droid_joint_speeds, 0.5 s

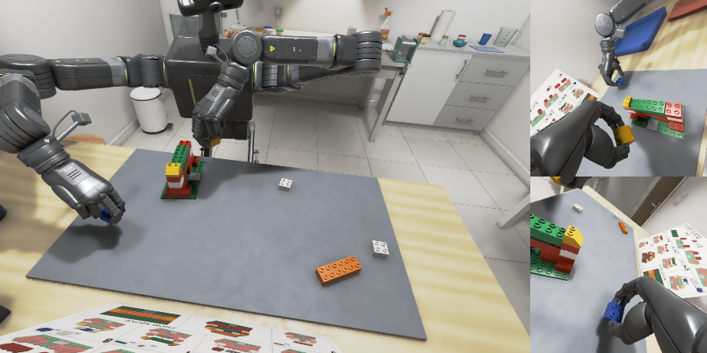R joints 118 41 -100 78 122 -61 -36, 610 -159 72, 0 0 -100, 39 92 0, 27, tips 15 26 124, 24 67 125, 6 68 125, -10 43 56, -22 42 51. L joints 138 42 -96 121 98 -63 43, 431 52 162, 0 0 -100, -75 66 0, 27, tips 15 -26 124, 23 -68 125, 7 -68 125, -10 -43 56, -22 -42 51. Torso joints 145. Base. Camera 965 172 525, -74 3 -68, -1 100 5

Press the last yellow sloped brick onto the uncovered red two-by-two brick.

[0.01, 0.00, 0.00, 0.00, 0.00, 0.00, 0.00, 0.87, 0.000, 0.000, 0.000, 0.000, 0.000, 0.000, 0.000, 0.000, 0.000, 0.000, 0.000, 0.000, 0.000, 0.000, 0.000, -0.28, -0.29, 0.21, -0.10, 0.36, 0.20, -0.95, 0.88, 0.000, -0.006, -0.001, 0.000, 0.002, 0.000, 0.000, 0.004, 0.000, 0.000, 0.000, 0.000, 0.000, 0.000, 0.000, -0.002, 0.000, 0.000, 0.000]
